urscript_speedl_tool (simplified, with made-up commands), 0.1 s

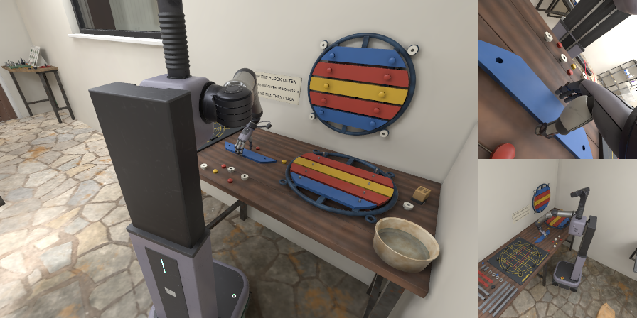R 32 574 1043, 0 100 0, -63 0 -77, 68, tips 13 -1 104, 17 79 105, 3 79 105, -11 80 102. Base. Camera 594, 0 51 86, 100 0 0

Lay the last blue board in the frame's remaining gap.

speedl(in_tool([0.004, -0.002, 0.008, 0.00, 0.00, 0.00]), a=5)
rq_move(77)
set_thumb([0.000, 0.000, 0.000])
set_index([0.000, -0.009, 0.000])
set_middle([0.000, 0.000, 0.000])
set_ring([0.000, 0.000, 0.000])
set_base([0.000, 0.000, 0.00])
